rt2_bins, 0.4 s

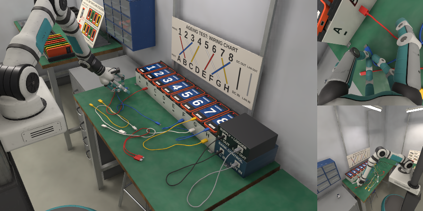R 573 358 39, 62 -17 -76, -73 23 -65, 5, tips 0 -9 143, 89 -29 145, 8 8 145, -9 8 145, -89 -29 145. Base. Camera 38 -933 861, 42 71 -57, 85 -52 -1

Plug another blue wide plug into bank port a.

0 154 132 134 123 96 158 255 128 128 128 128 128 128 128 128 128 128 128 128 128 128 128 128 128 128
